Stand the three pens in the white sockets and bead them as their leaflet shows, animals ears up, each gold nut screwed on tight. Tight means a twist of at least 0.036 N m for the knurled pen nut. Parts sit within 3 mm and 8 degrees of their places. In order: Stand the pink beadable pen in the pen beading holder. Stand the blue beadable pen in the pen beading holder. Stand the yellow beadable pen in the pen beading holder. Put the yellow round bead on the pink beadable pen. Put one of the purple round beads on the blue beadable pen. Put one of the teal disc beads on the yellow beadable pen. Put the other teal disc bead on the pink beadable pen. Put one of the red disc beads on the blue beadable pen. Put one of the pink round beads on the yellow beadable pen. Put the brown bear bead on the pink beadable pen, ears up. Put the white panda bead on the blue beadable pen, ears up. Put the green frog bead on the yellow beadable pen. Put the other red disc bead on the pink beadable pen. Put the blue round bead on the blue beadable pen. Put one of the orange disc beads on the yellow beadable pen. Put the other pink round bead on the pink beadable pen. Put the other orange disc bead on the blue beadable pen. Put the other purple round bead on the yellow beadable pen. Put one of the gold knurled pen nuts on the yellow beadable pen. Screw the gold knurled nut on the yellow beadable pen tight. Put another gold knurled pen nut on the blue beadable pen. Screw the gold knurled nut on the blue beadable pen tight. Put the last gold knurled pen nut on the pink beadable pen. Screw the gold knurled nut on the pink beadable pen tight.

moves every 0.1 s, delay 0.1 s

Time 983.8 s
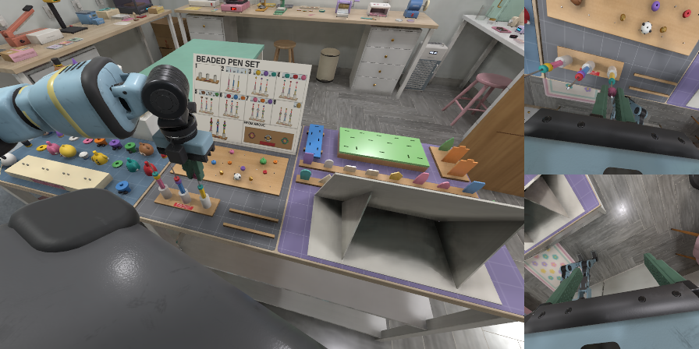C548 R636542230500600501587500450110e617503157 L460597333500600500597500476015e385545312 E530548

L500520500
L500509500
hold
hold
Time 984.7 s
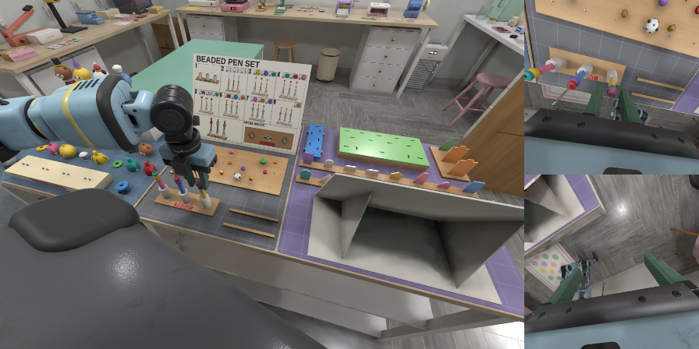C548 R636542230500600501587500450110e617503157 L460604334500600500597500476029e385547312 E530548

L500500501
L502498507
L502497515500498500500
L497498528500490500500
L490502538500482500504
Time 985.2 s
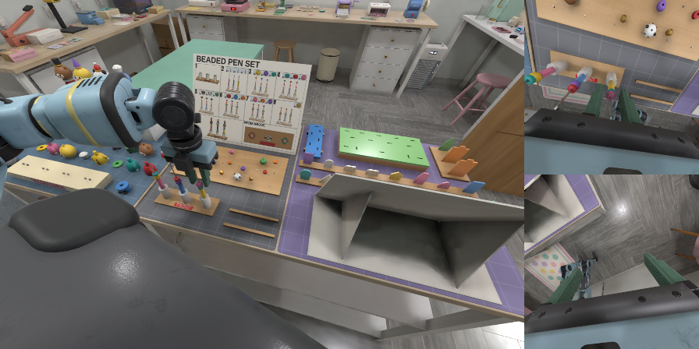C548 R636542230500600501587500450110e617503157 L460603337500600500597500477029e386547313 E530548

L482507542500474500500
L476511542501469500500e498497499
L473514541501467501500e500500500
L473517540501469501500e503504502
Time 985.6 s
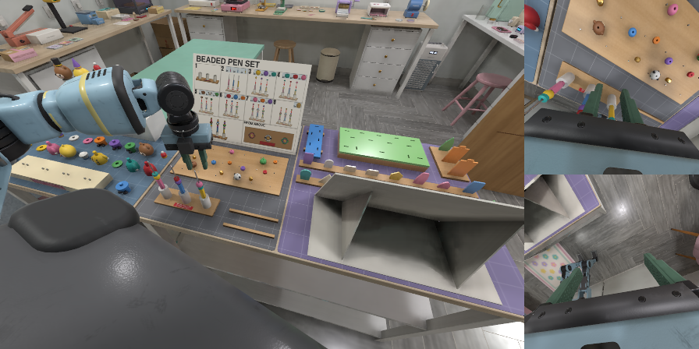C548 R636542230500600501587500450110e617503157 L453606353500600500599500512033e387547313 E530548

L477523536500476500500e506507504
L481527532501484500500e507507505
L488524522501491500500
L494516512
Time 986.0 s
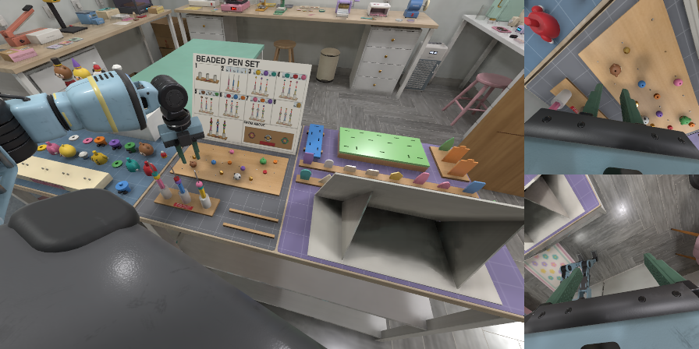C548 R636542230500600501587500450110e617503157 L443615369500600499588500547033e389549314 E530548

L498508505
L499504502
hold
L500501500
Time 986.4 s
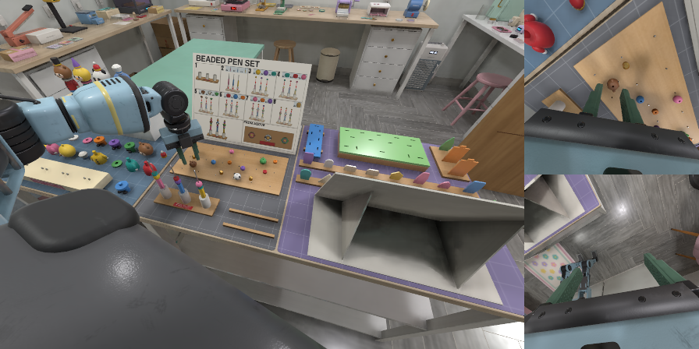C548 R636541230500600501587500450110e617503157 L441619373500600500587500549033e391551315 E530548

hold
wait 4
L500504501
L500508502
L500511502
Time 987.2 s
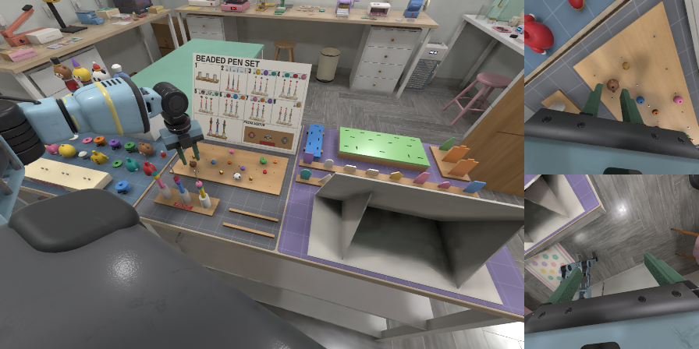C548 R636541230500600501587500450110e617503157 L441620373500600500587500549033e391551315 E530548

L500512502
L500511502
L500509500
L500505500
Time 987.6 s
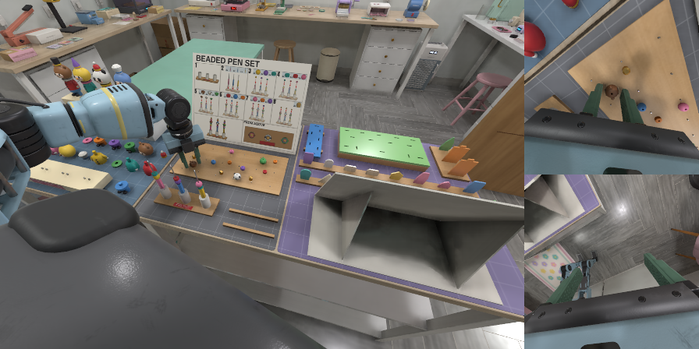C548 R636541230500600501587500450110e617503157 L441625374500600500587500549033e392553316 E530548

hold
hold
L500500500500500500497
hold
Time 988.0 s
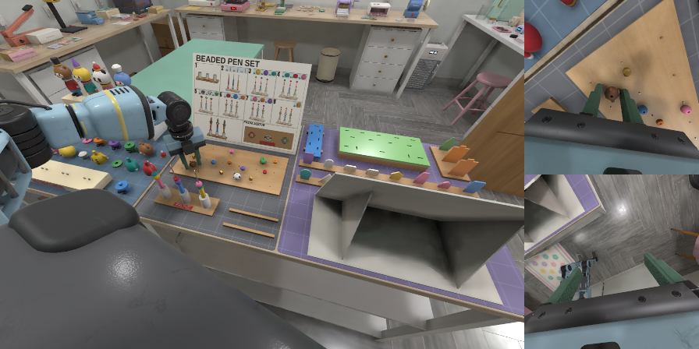C548 R636541230500600501587500450110e617503157 L441626374500600500587500549033e392553316 E530548

L500500500500500500497
hold
L500499500500500500497
hold
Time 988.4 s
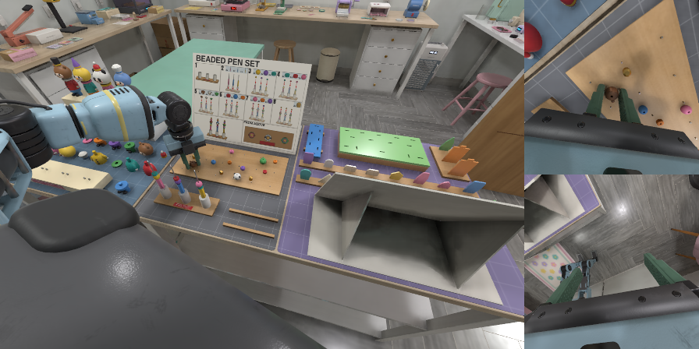C548 R636541230500600501587500450110e617503157 L441626374500600500587500549023e392553316 E530548

L500500500500500500497
hold
L500500500500500500497
hold
L500499500
L500494500
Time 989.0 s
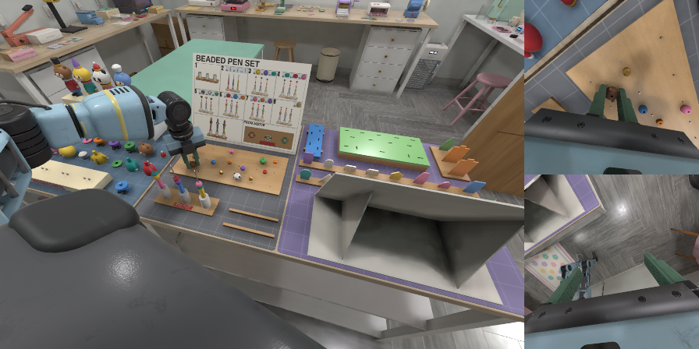C548 R636541230500600501587500450110e617503157 L441626374500600500587500549021e392553316 E530548

L500485500500499500500
L499472497500497500500
L497462492500495500500
L493457485500491500500
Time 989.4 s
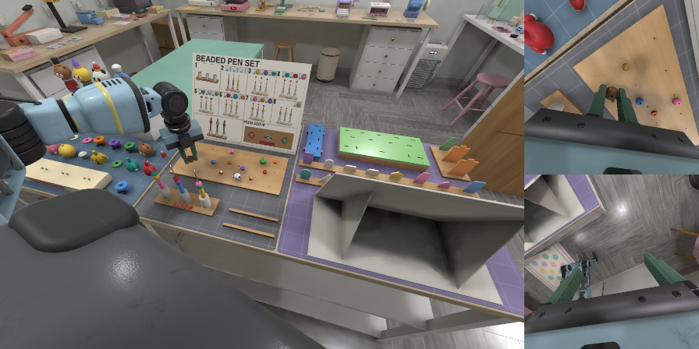C548 R636541230500600501587500450110e617503157 L441617373500600500586500552021e391551315 E530548

L490458478500487500500
L488460475500484500500
L487462472499483500500
L487463471499483501500
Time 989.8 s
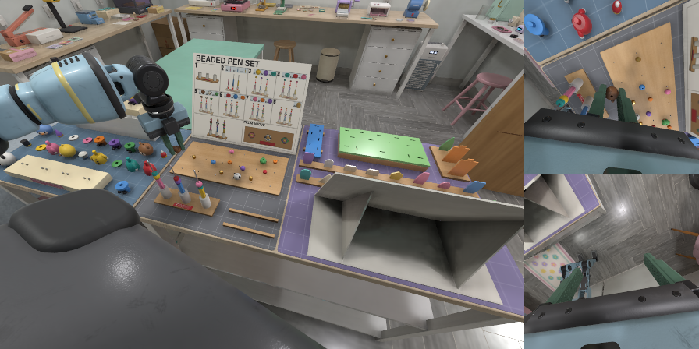C548 R636541230500600501587500450110e617503157 L437599363501600501574499568021e383546309 E530548

L486465469499483501500
L485473466499486500500
L484483465499490500500
L487492472500495500500
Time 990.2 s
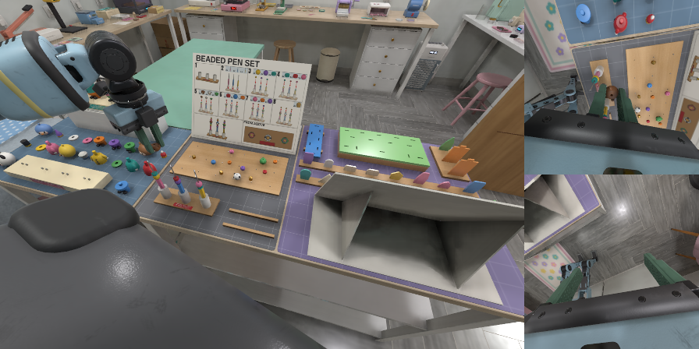C548 R636541230500600501587500450110e617503157 L430586349500600500557500582021e374541300 E530548

L492498482
L497500491
L499500496499500500500
L499500499
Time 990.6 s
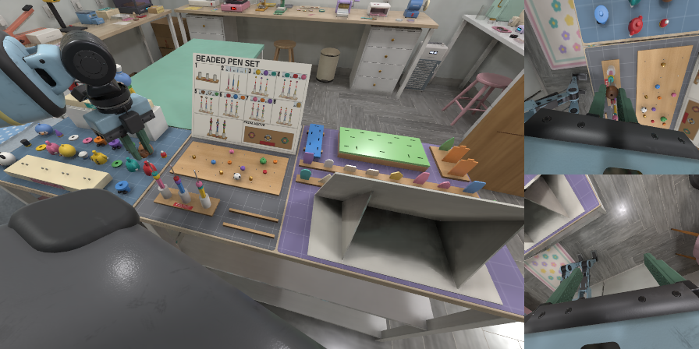C548 R636541230500600501587500450110e617503157 L427585342500600501555499584021e369540293 E530548

hold
hold
hold
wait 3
L502502499
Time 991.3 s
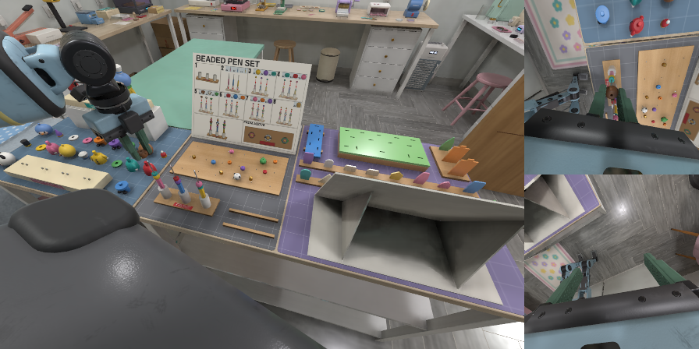C548 R636541230500600501587500450110e617503157 L427585342500600500555500584021e369540292 E530548

L503505498500501500500
L502506498
L501505499
L500506500
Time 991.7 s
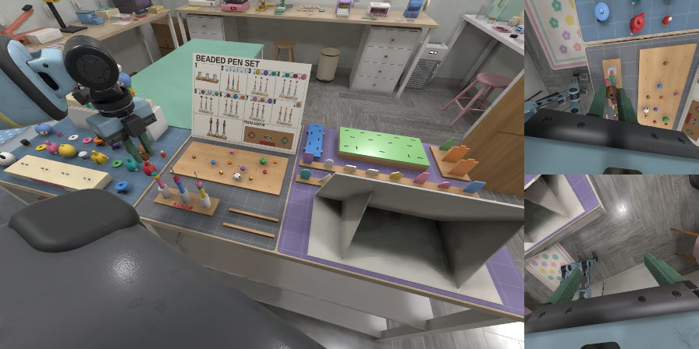C548 R636541230500600501587500450110e617503157 L428587342500600500555500583021e369540293 E530548

L500508500
L500514500
L500519500
L500522500
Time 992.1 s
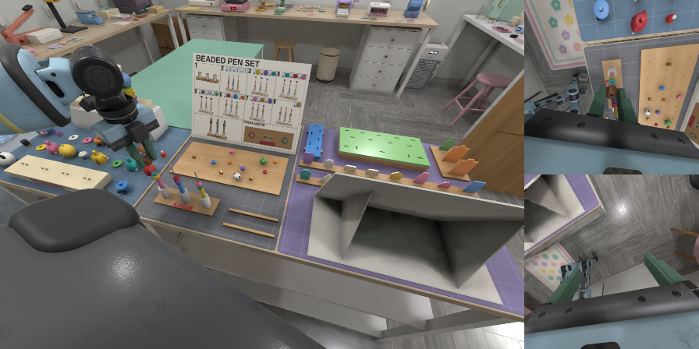C548 R636541230500600501587500450110e617503157 L428592342500600500555500583021e369540292 E530548

L500521500
L500515500
L500507500
hold
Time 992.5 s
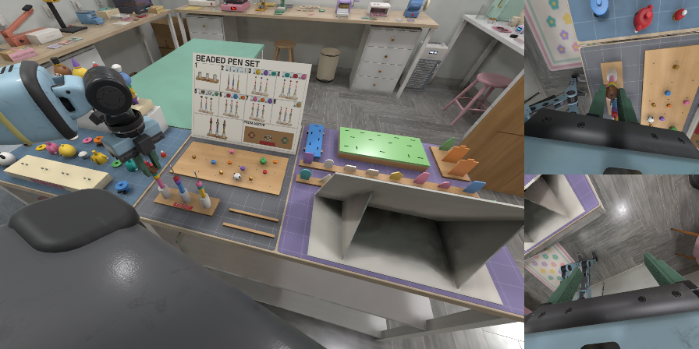C548 R636541230500600501587500450110e617503157 L428599342500600500555500583021e369541292 E530548

hold
L499501500500500500514
hold
L500501500
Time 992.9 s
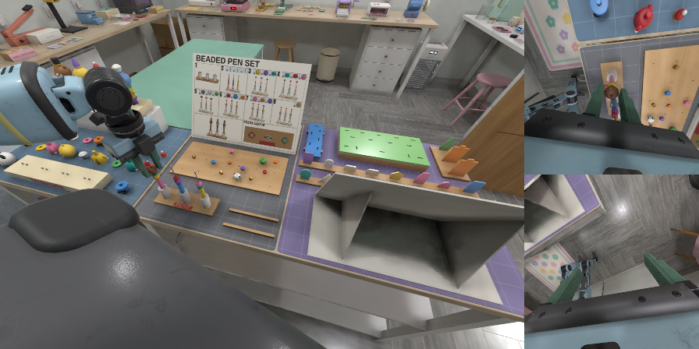C548 R636541230500600501587500450110e617503157 L428599342500600500555500583034e369541292 E530548

hold
L504499498
L510496494
L516495492500505500500
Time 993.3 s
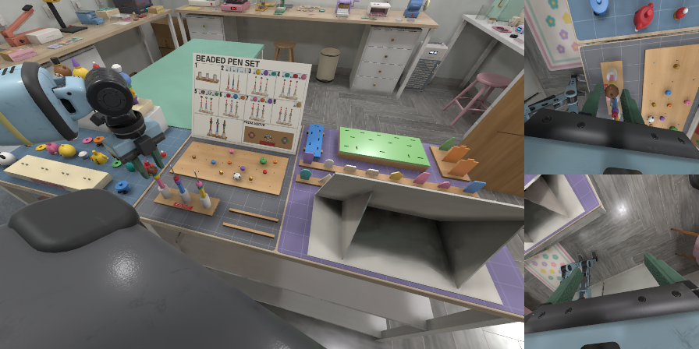C548 R636541230500600501587500450110e617503157 L429599341500600500555500583035e369541292 E530548

L521497494500514500500
L524500500500526500497
L524504507499539500500
L525507511499548499500e518505523
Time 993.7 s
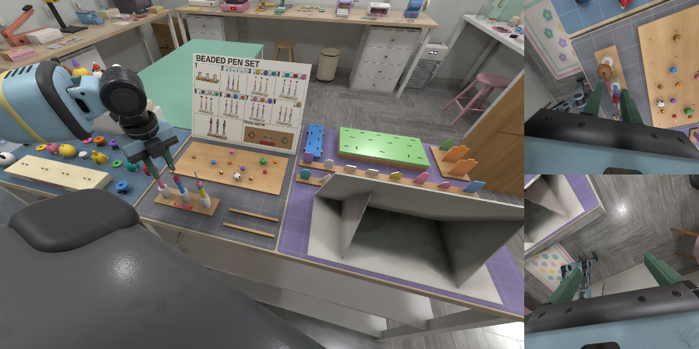C548 R636541230500600501587500450110e617503157 L438598340500600500576500564032e372542297 E530548

L526508513500552499500e519503522
L527508513500554499500e522503523
L527509513500555500500
L527508514500555500500
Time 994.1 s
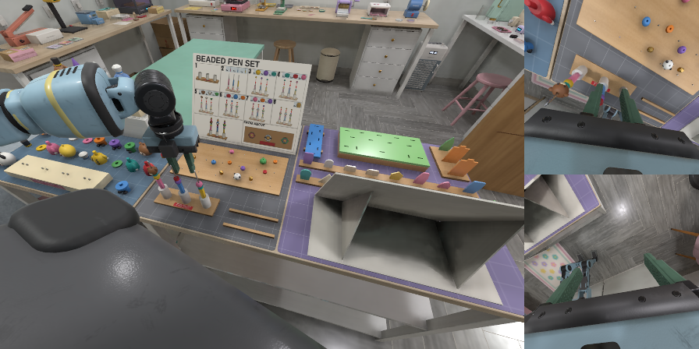C548 R636542230500600500587500450110e617503157 L450602345500600500600500492032e380544307 E530548

L526508513500554499500
L526508513500554499500
L526508513500555499500e525505517
L528509513500555500500e526502517
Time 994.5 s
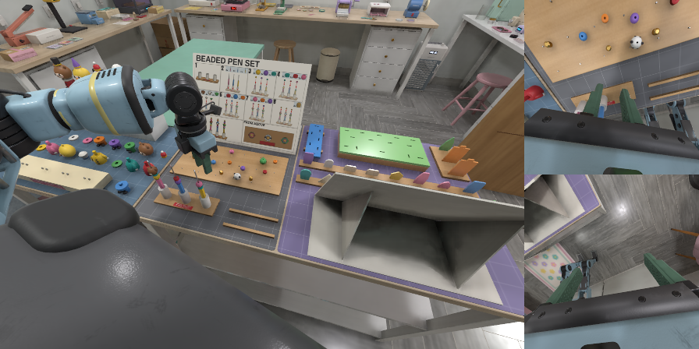C548 R636541230500600501587500450110e617503157 L461605351500600500563500422032e390547315 E530548

L528510514500555500500
L529516514500550499500
L531524514500541499500
L527527511500528500500
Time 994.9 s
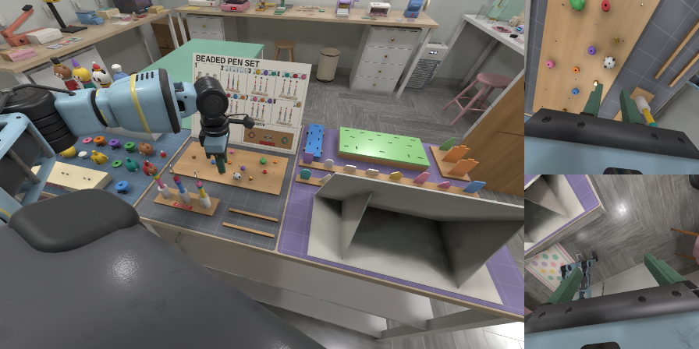C548 R636541230500600501587500450110e617503157 L473611357500600500492500400032e402550323 E530548

L518521507501514500500
L509513503
L503506501500501500500
L501502501
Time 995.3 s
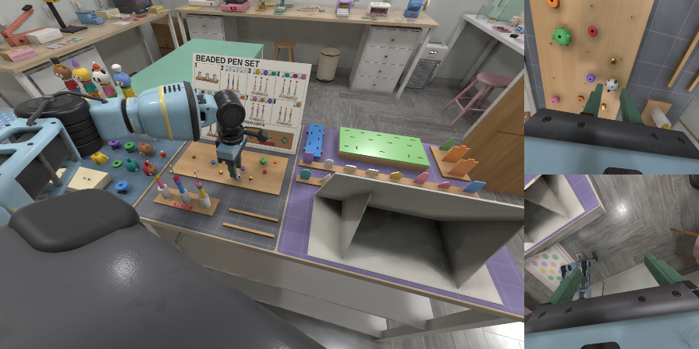C548 R636541230500600501587500450110e617503157 L480619360500600500473500404032e411554326 E530548

hold
hold
hold
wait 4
L500507499
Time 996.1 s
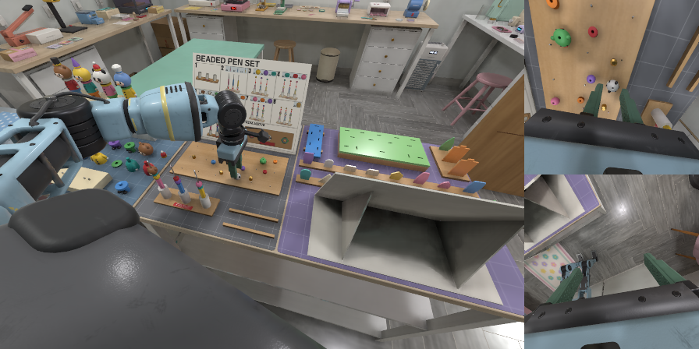C548 R636541230500600501587500450110e617503157 L480619360500600500473500404032e412554326 E530548

L500513498
L500515498
L500512499
L500507499e500499500
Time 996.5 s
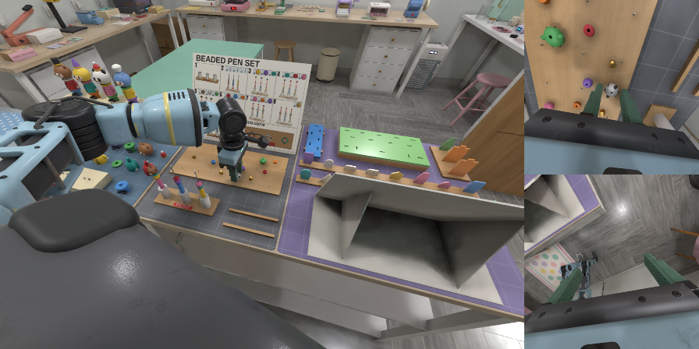C548 R636541230500600501587500450110e617503157 L480624359500600500473499404032e412556326 E530548

L500503500
hold
L500500500500500500497
hold
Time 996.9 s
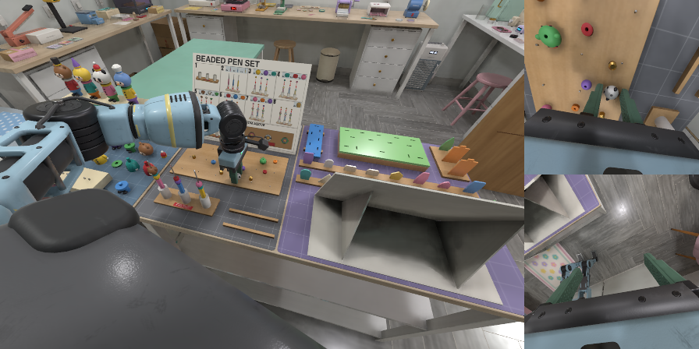C548 R636541230500600501587500450110e617503157 L480626359500600500473500404030e412556326 E530548

L500500500500500500497
hold
L500500500500500500497
hold
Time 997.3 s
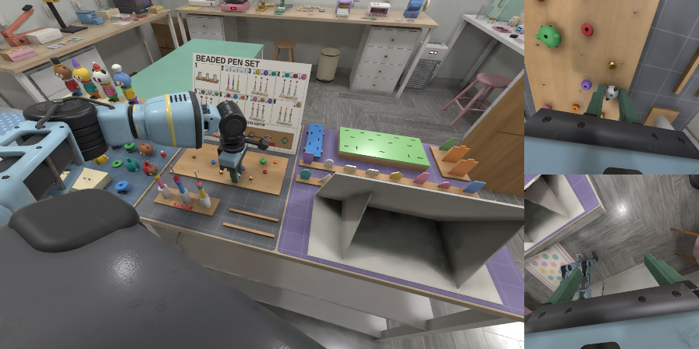C548 R636541230500600501587500450110e617503157 L480626359500600500473500404022e412556326 E530548

L500500500500500500497
hold
L500500500500500500497
hold
L500499500
L500492500
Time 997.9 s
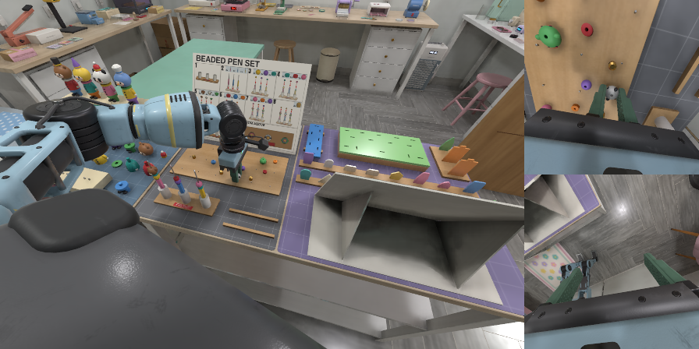C548 R636541230500600501587500450110e617503157 L480626359500600500473500404021e412556326 E530548

L499483500
L496469497500497499500
L490460494500494500500
L482456490500490500500
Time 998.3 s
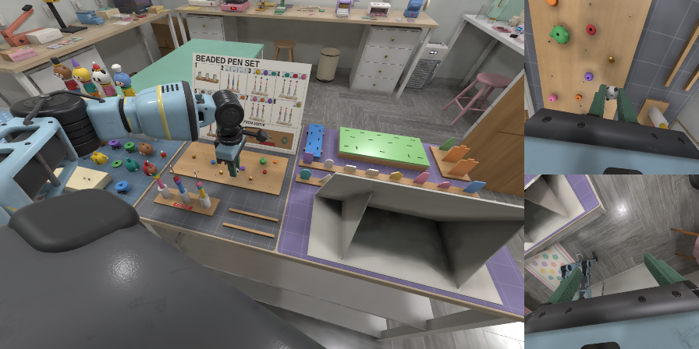C548 R636541230500600501587500450110e617503157 L479616358500600500476500403021e410553325 E530548

L475459485500486500500
L470461482500483500500
L469463481500482501500e469483484
L467465480499483501500
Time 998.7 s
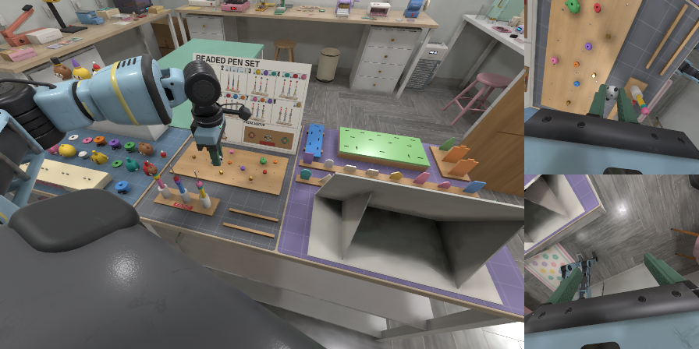C548 R636541230500600501587500450110e617503157 L468598352500600501497501400021e399547321 E530548

L466468479499484500500
L463475478499487500500
L462484478500491500500
L470492483
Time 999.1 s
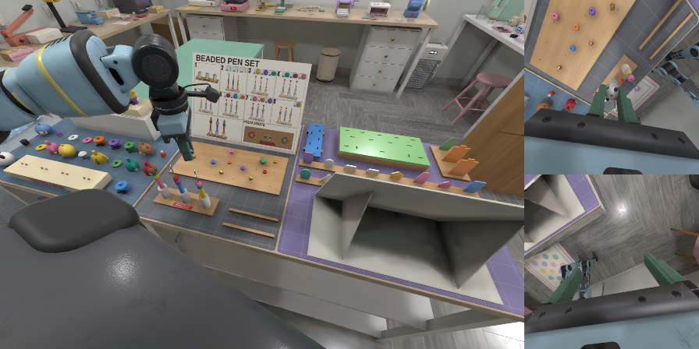C548 R636541230500600501587500450110e617503157 L453586343500600500518500402021e385541311 E530548

L482498489499498500500
L491501494
L496501498
hold
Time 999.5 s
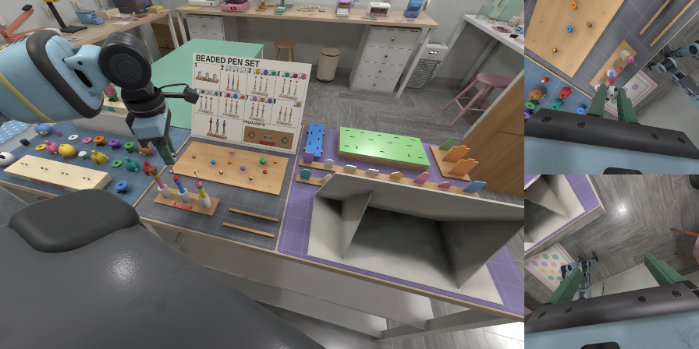C548 R636541230500600501587500450110e617503157 L446585338501600500521500402021e377541304 E530548

hold
L500500500
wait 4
L497503499500501500500
L494506497
L495507498
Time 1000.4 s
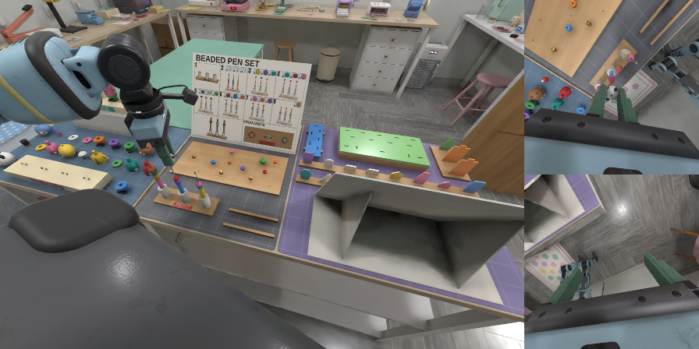C548 R636541230500600501587500450110e617503157 L445586338500600500520500402021e376541303 E530548

L498506499
L500507500
L501508500
L501513500
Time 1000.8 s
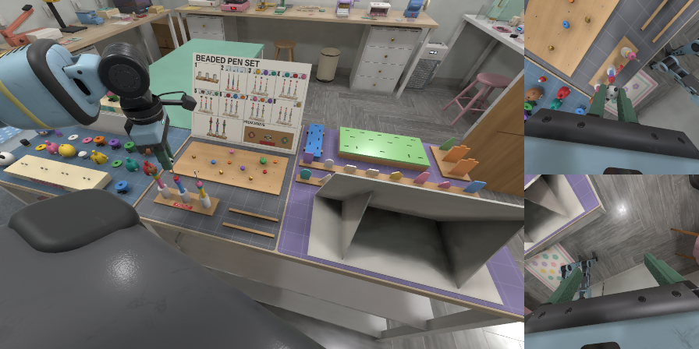C548 R636541230500600501587500450110e617503157 L444589338500600500520500402021e375541302 E530548

L500519500
L499522500
L500521500
L500515500
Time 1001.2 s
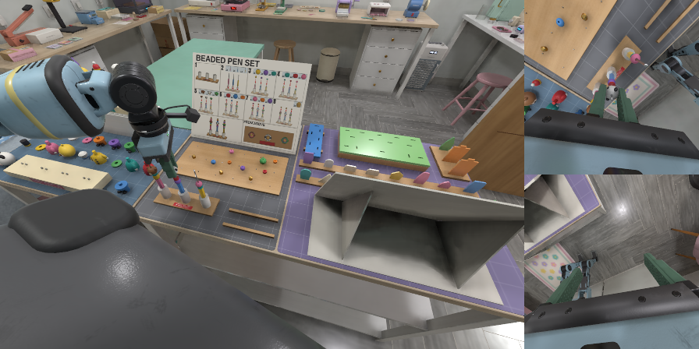C548 R636541230500600501587500450110e617503157 L444597338500600500520500402021e375542302 E530548

L500507500
L500502500
hold
hold
L500501500500500500514
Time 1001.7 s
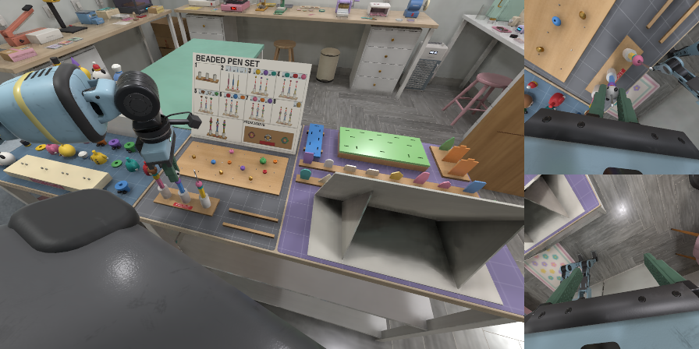C548 R636541230500600501587500450110e617503157 L444599338500600500520500402021e375543302 E530548

hold
hold
hold
L504499500
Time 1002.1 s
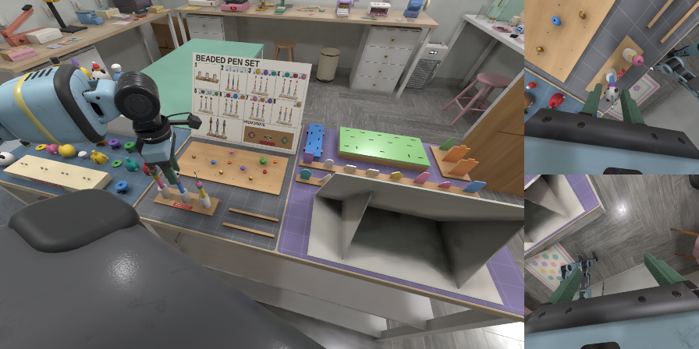C548 R636541230500600501587500450110e617503157 L444600338500600500520500402035e375543302 E530548

L511497502
L522496508500497500500
L534499517500490501500e529501529
L541503525500483501497
